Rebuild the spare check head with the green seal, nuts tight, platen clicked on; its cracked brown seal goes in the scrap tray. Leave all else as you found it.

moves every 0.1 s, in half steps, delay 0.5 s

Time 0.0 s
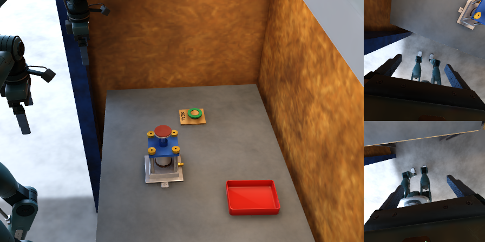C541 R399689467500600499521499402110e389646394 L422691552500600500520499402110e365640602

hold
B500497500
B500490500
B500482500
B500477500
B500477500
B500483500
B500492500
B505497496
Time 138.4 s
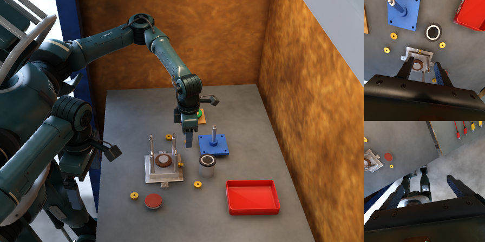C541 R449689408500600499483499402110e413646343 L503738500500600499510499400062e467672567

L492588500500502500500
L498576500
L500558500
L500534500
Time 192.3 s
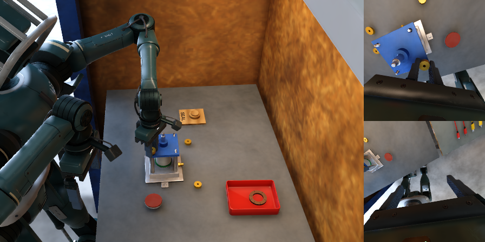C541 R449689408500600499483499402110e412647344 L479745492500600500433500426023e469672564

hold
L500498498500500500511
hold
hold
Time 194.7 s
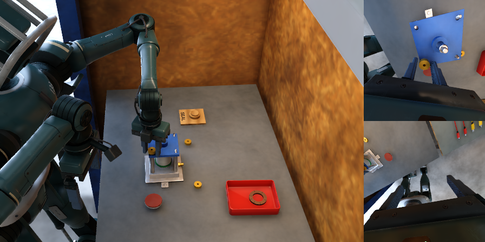C541 R449689408500600499483499402110e413647344 L479745491499600499599501487034e469672564

L500500500500386500500
L500500500500384500500e500500500
L500500500500384500500
L500500500500392500500
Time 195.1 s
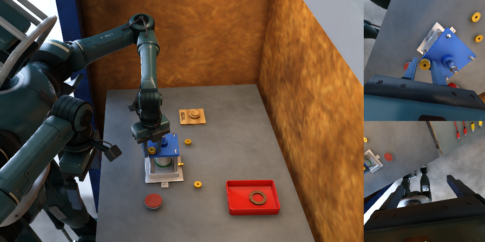C541 R449689408500600499483499402110e413647343 L479745491500600500567500574034e469672564

L500500500500432500500e500494498
hold
L500500500500496500500
hold
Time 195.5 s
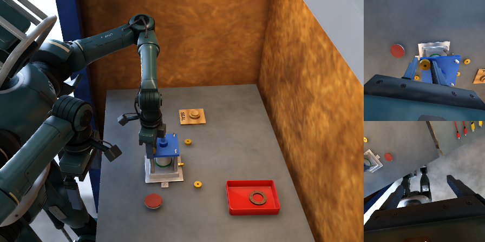C541 R449689408500600499483499402110e413647343 L479745491499600499489501599034e469673564

hold
L500500500500502500466
hold
L500500500500500500500
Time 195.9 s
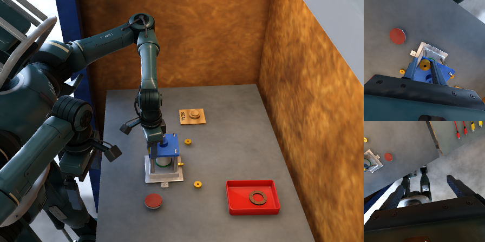C541 R449689407500600499483499402110e412647344 L479745491499600499469500595034e469672564

hold
L501500498500508500500
L501500498500548500500
L501500498500590500500
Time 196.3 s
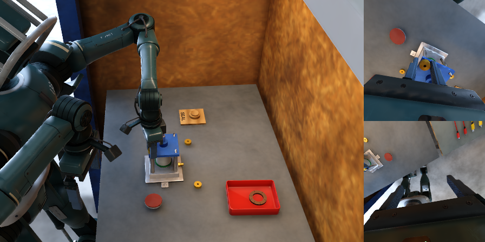C541 R449689408500600499483499402110e412647344 L479745492499600500469500595024e469672564

L501500498500612500500
L501500498498616500500
L501500498498616500500e501496496
L501500496498618500500
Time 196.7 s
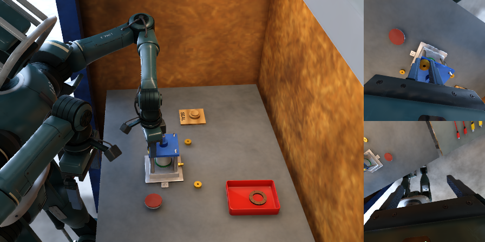C541 R449689408500600499483499402110e412647344 L479745492499600500483500599023e469673564

L501500496498618500500
L501500496498618500500
L501500496498616500500e501498496
L501498496498616500500
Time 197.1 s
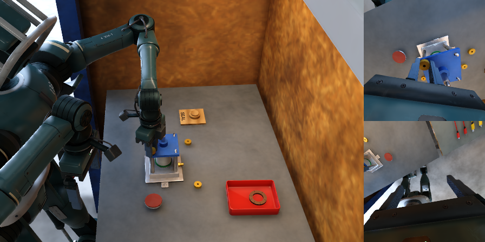C541 R449689408500600499483499402110e412647344 L479745492500600500561500579023e469673564

L499498496499618502500
L499498496500618502500
L499498496500618502500e501496498
L499498496499618502500
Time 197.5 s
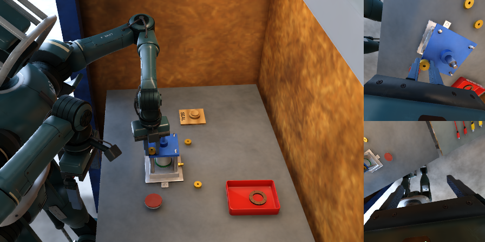C541 R449689408500600499483499402110e413647343 L479745492500600500600500506023e469673564

L499498496500618502500
L499498496500618502500e502496500
L499498496500618500500
L499498496500616500500
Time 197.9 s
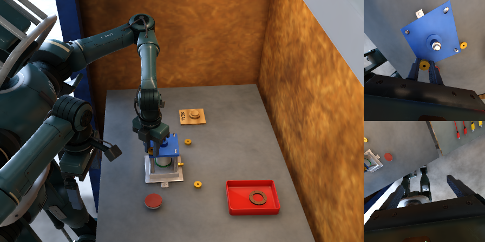C541 R449689408500600499483499402110e412647343 L479745492500600500561500421023e469673564

L499498496500616502500
L500498498500618502500e501494498
L500498498500618500500
L500498498500610500500
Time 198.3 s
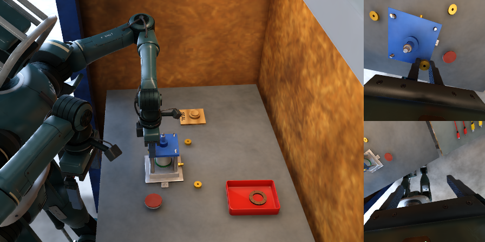C541 R449689408500600499483499402110e412647344 L479745492500600500491500400023e469673564

L500498498500568500500
L500498498500526500500
hold
hold
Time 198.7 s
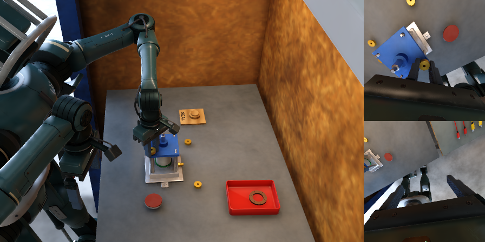C541 R449689408500600499483499402110e412647343 L479745491500600500419500442023e469672564

L500498498500500500511
hold
hold
hold
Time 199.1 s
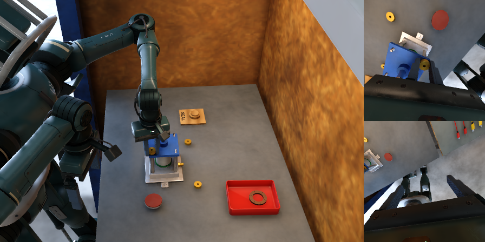C541 R449689408500600499483499402110e412647343 L479745491500600500405500469023e469673564

L500500500500492500500
L500500500500452500500
L500500500500410500500e500496500
L500500500500390500500
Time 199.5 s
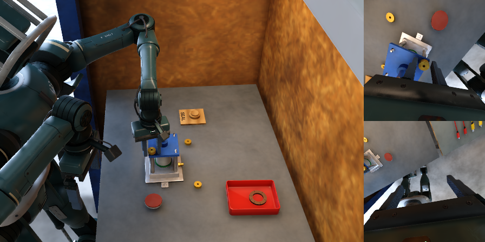C541 R449689408500600499483499402110e412647343 L479745491500600500405500470034e469673564

L500500500500386500500
L500500500500386500500e500500500
L500500500500386500500
L500500500500386500500
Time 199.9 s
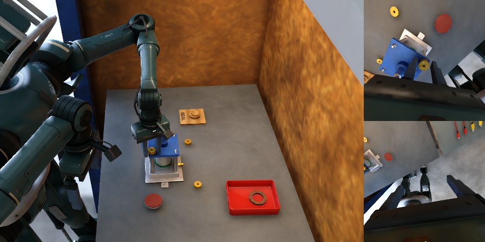C541 R449689408500600499483499402110e412647343 L479745491500600500420500440034e469673564

L500500500500386500500e500500500
L500500502500386500500
L500500500500386500500e499494502
L500502500500386500500
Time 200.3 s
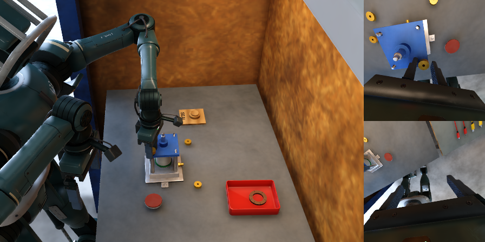C541 R449689408500600499483499402110e413647343 L479745491500600500492500400034e469673564

L500500500500386500500
L500500500500386500500
L500500500500386500500e500498500
L500500500500386500500
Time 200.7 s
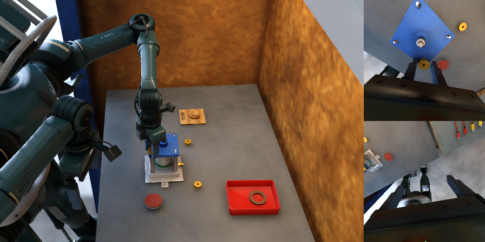C541 R449689408500600499483499402110e412647343 L479745491499600500570500428034e469672564

L500500500500386500500
L500500500502386500500e501498498
L500500500502386500500
L500500500500386500500
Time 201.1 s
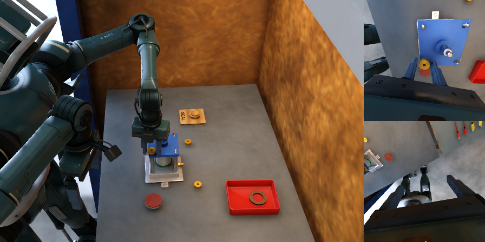C541 R449689408500600499483499401110e412647344 L479745491499600499599501515034e469673564

L500500500500386500500e500500500
L500500500500386500500
L500500500500386500500
L500500500500386500500e500498498
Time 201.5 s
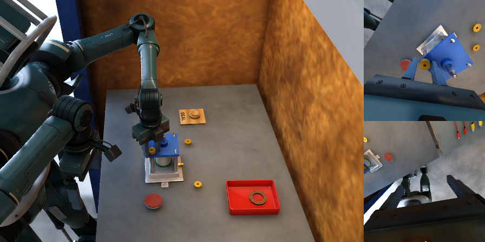C541 R449689408500600499483499402110e412647344 L479745491499600500563501578034e469673564

L500500500502386500500
L500500500502386500500
L500500500500394500500
L500500500500434500500
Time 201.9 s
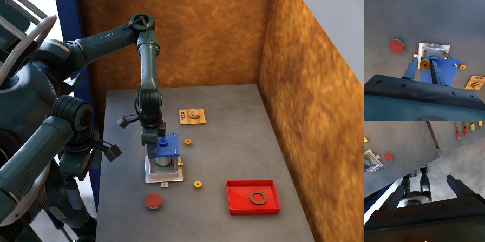C541 R449689408500600499483499402110e413647343 L479745491499600499483501599034e469673565

L500500500500476500500
L500500500500496500500
hold
L500500500500500500466
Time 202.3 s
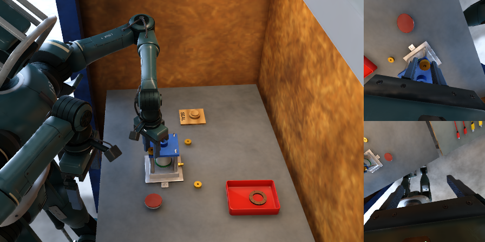C541 R449689408500600499483499402110e412647344 L479745491500600500416500555034e469673564

hold
hold
hold
L502500500500508500500
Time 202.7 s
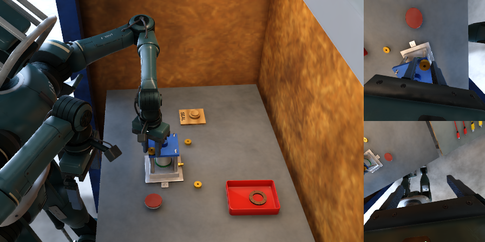C541 R449689408500600499483499402110e412647344 L479745491500600499411500545034e469674565

L502500500500548500500e500490500
L502500500500592500500
L502500500500612500500
L502500500500616500500
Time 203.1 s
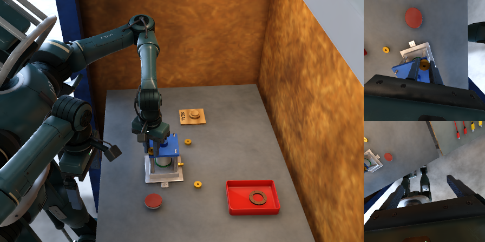C541 R449689408500600499483499402110e412647344 L479745491499600500411500545023e469674565

L501500498500616500500e500498502
L501500498500618500500
L503500497500618500500
L503500497498618500500e500494498
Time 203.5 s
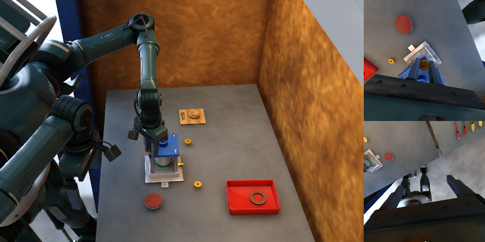C541 R449689408500600499483499402110e412647344 L479745491500600500448500585023e469673564

L503500497498618500500
L503500495500616500500
L501498496500616500500
L501498496498618500500
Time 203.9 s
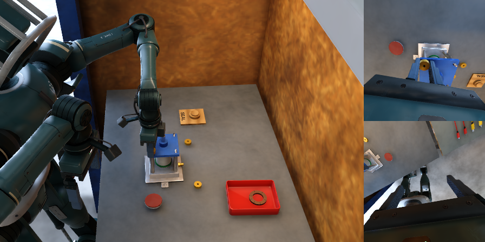C541 R449689408500600499483499402110e413647344 L478745492500600500530500595023e469673565

L501498496498618500500e501498496
L501498494498618500500
L501498494499618502500
L499498494499616502500
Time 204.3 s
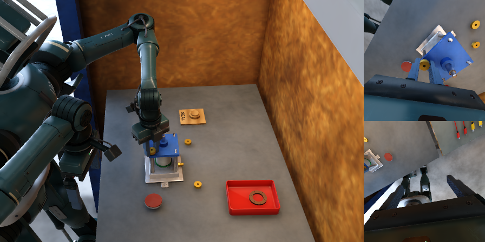C541 R449689408500600499483499402110e412647344 L479745492500600500592500540023e469673564

L499498494499616502500e501496498
L499498494499618502500
L499498494500618500500
L497498497500610500500
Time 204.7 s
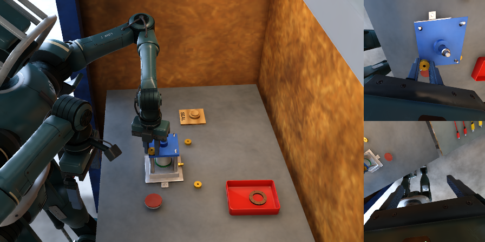C541 R449689408500600499483499402110e413647343 L479745492500600500585500447023e469673565

L497498497500572502500
hold
hold
L499498496498506500500
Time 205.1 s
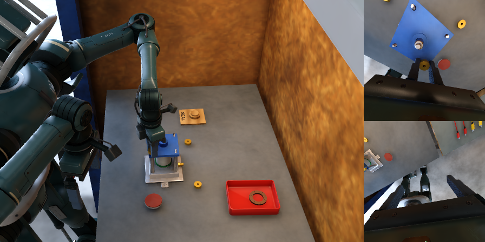C541 R449689408500600499483499402110e413647343 L479745492500600500526500403023e469673564

hold
hold
L497498497500542500500e500490500
L497498497500576500500
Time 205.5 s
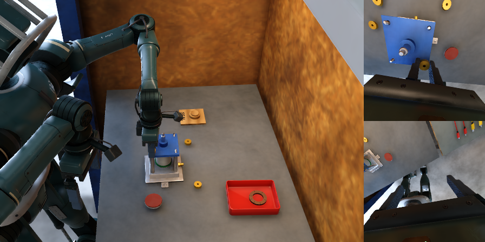C541 R449689408500600499483499402110e413647343 L479745492499600500497500400023e469673564

L499498496500560500500
hold
L499498496498510500500
hold
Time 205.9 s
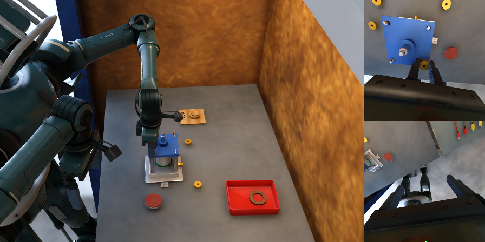C541 R449689408500600499483499402110e412647343 L479745492499600500486500401023e469672564

hold
L500498498500504500510
hold
hold
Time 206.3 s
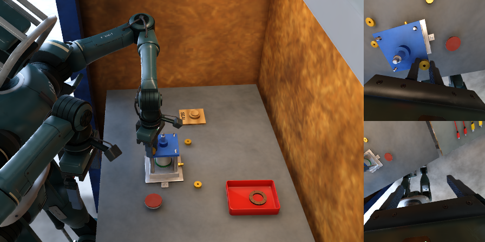C541 R449689408500600499483499402110e412647344 L479745492499600500462500407025e469672564

hold
hold
hold
L502468501500482500505
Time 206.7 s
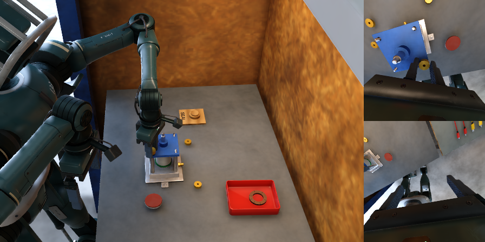C541 R449689408500600499483499402110e412647344 L479745491499600500461500408035e469672564

L505434505500462500500
L515422521500440500500
L526432541500424500500e468472532
L543456562500414500500e461486544
L555484577500414500500e460504546
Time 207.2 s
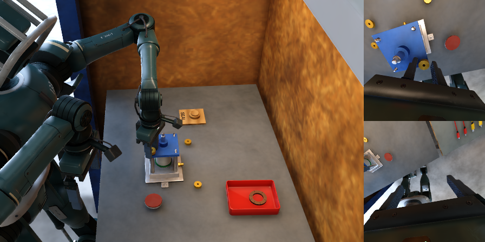C541 R449689408500600499483499402110e412647344 L479744491499600500462500408035e469671564

L559514585500414502500e462514542
L559534585502414501500
L556550579502414500500
L552562574501416498500
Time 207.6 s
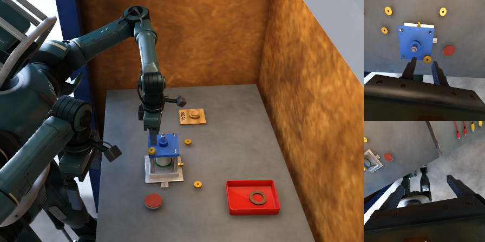C541 R449689408500600499483499402110e412647344 L483729497500600499509499400040e462666571

L547574569502416500500
L543582562502416500500
L535590551502414500500e504522499
L528596541501414498500e511524493
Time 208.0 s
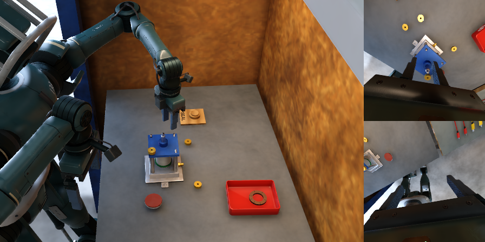C541 R449689408500600499483499402110e412647344 L496733515499600499567500426040e455670579

L518588525501416498500e512526491
L509574512501422498500e514522489
L503542503500450498500
hold
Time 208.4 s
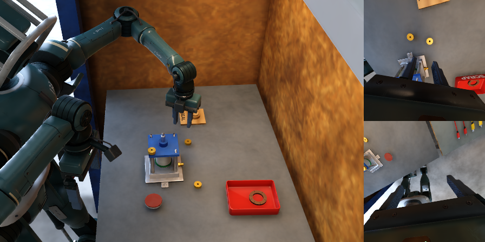C541 R449689408500600499483499402110e412647344 L506749529499600500598501481040e455676580

hold
L500498498500500500500
hold
L502500500
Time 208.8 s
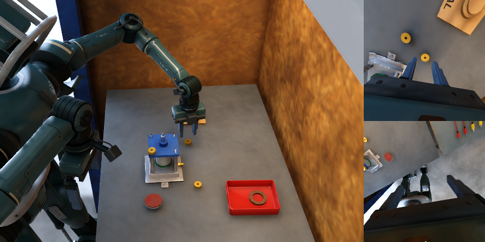C541 R449689408500600499483499402110e412647344 L509767534499600500592501539040e457681578

hold
hold
L500508500
L501518498
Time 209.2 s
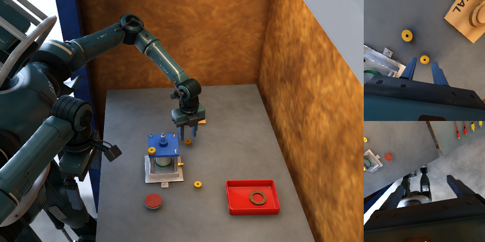C541 R449689408500600499483499402110e412647344 L509767534499600499591501542040e457681579

L502532500
L500540500
L498532500
L500518500
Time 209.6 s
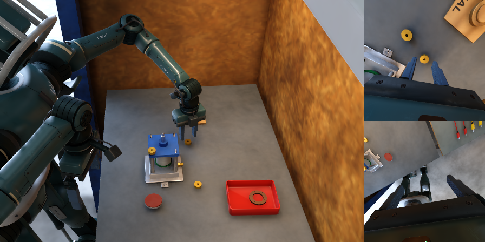C541 R449689408500600499483499402110e412647344 L510768534499600499591501542040e457681578

L500508500
hold
hold
hold
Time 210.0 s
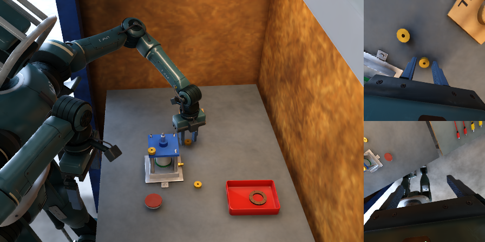C541 R449689408500600499483499402110e412647344 L510775534499600499591501542040e459684577

L500498500500500500461
hold
hold
hold
hold
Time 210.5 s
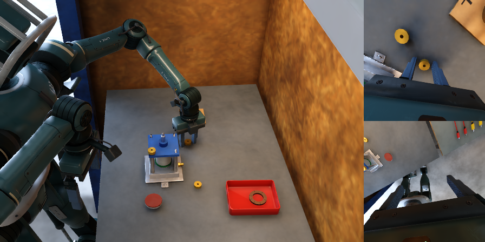C541 R449689408500600499483499402110e412647344 L510776534499600499591501542040e459684576

hold
hold
hold
L500484500500488500500
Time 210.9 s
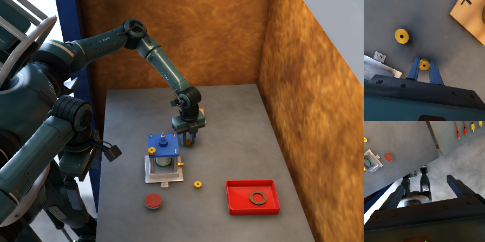C541 R449689408500600499483499402110e412647344 L510775534499600499591501542023e459684577

L500464498500470500500
L498446492500436500500
L495436489502406500500
L490430482502394500500e491472506
L486430475500392500500e495470503
L483430469500390500500
L482432467500390502500
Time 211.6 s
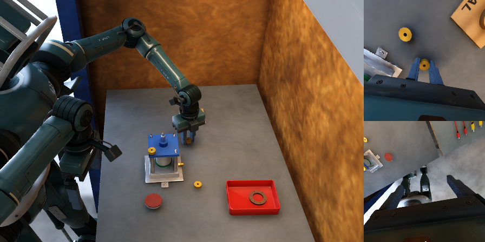C541 R449689408500600499483499402110e412647344 L510770534499600499583501556023e458682578

L481434463500390502500
L478438460500390500500
L477440456502390500500e508472490
L475446455500390502500e514470482
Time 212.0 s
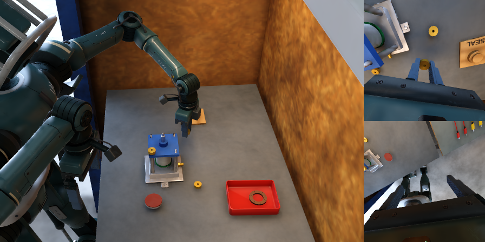C541 R449689408500600499483499402110e412647344 L507754528500600499509501600023e455676580

L475460455500390502500e513476485
L478478460500390500500e513486485
L486500475500390500500e511494487
L492516485500396500500e508500492
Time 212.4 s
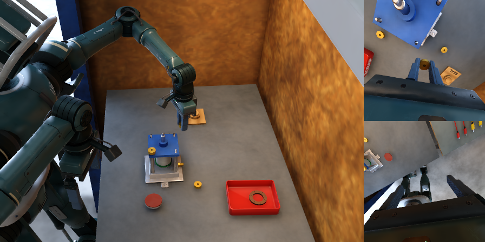C541 R449689408500600499483499401110e413647344 L502740520500600499434500575023e456672579

L497516495500434500500
hold
hold
hold
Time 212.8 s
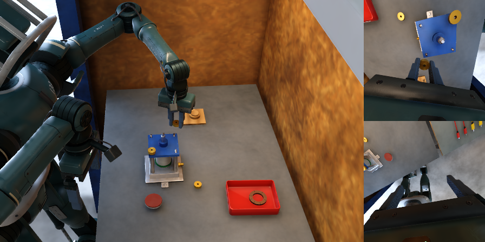C541 R449689408500600499483499402110e413647343 L498734512500600500401500514023e459668576

hold
L499508504
L498516509
L498520509
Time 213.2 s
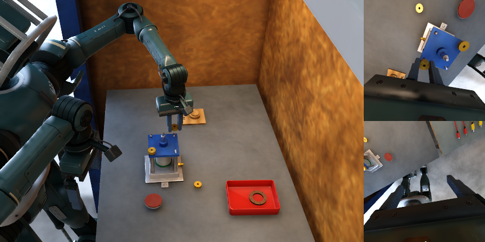C541 R449689408500600499483499402110e413647343 L497737511500600499403499475023e459668575

L499520504
L500518500
L500514500
L500510500
L500510500
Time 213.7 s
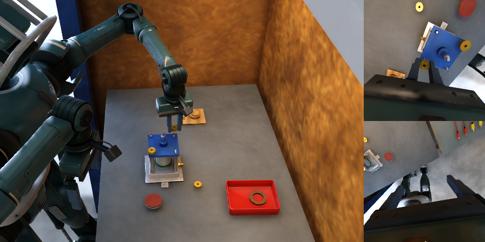C541 R449689408500600499483499402110e412647343 L497739512500600499403499475023e459670576

L500512500
L500510500
L500506500
hold
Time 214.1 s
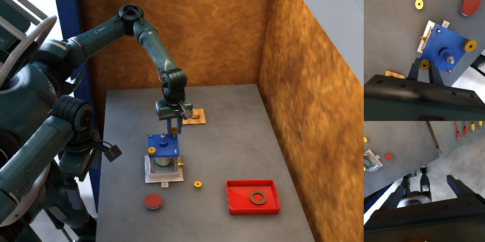C541 R449689408500600499483499402110e412647343 L497742513500600499403499475023e459671576

hold
L500504500500546500500
L500504500500592500500
L500504500500610500500e501498498
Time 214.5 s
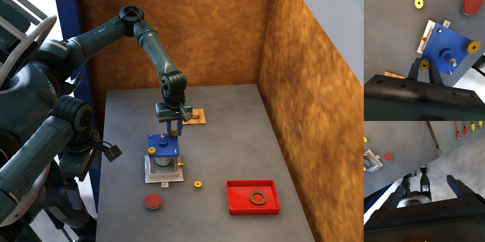C541 R449689408500600499483499402110e412647343 L497744512500600499403500475023e459671576

L500504500500612500500
L500504500500614500500
L500504500500614500500
L500504500500614500500e501500498
